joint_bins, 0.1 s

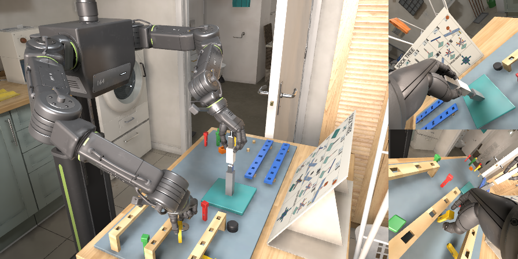R joints 74 43 -103 54 134 -69 -107, 537 -279 915, 0 0 -100, -22 98 0, 21, tips 13 16 104, 13 63 105, 5 36 62, -8 34 56, -18 33 50. L joints 91 10 -107 84 54 -66 87, 586 -40 1034, 1 0 -100, -100 2 -1, 17, tips 13 -24 104, 20 -54 105, 5 -54 105, -8 -35 48, -18 -35 43. Torso joints 835. Base. Camera 860 -811 1476, -41 80 -43, 89 45 -2

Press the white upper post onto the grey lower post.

128 128 128 128 128 128 128 66 128 128 128 128 128 128 128 128 128 128 128 128 128 128 128 128 128 128 128 128 128 128 8 128 128 128 128 128 128 128 128 128 128 128 128 128 128 128 128 128 128 128
